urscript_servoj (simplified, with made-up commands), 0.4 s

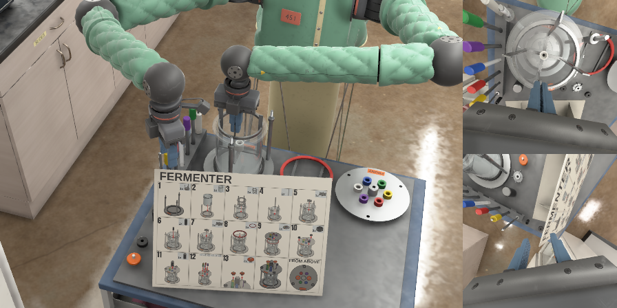R joints 99 35 -83 80 -86 102 -83, 909 -199 316, 0 0 -100, 77 63 0, 41. L joints 106 20 -99 109 103 -83 84, 655 -99 217, 0 0 -100, 4 100 0, 2. Torso joints 713. Base. Camera 1897 184 1304, -71 -17 -68, -25 97 2
right: servoj([1.7207, 0.6099, -1.4533, 1.3980, -1.4926, 1.7848, -1.4547])
right: rq_move(160)
left: servoj([1.8544, 0.3534, -1.7214, 1.8947, 1.7953, -1.4402, 1.4704])
left: rq_move(250)
set_torso([0.713])
set_base([0.000, 0.000, 0.0000])

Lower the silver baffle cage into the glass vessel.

right: servoj([1.7207, 0.6087, -1.4533, 1.3952, -1.4925, 1.7850, -1.4563])
left: servoj([1.7980, 0.3496, -1.7550, 1.9026, 1.7335, -1.4022, 1.4825])
left: rq_move(255)
set_base([0.000, 0.000, -0.0002])
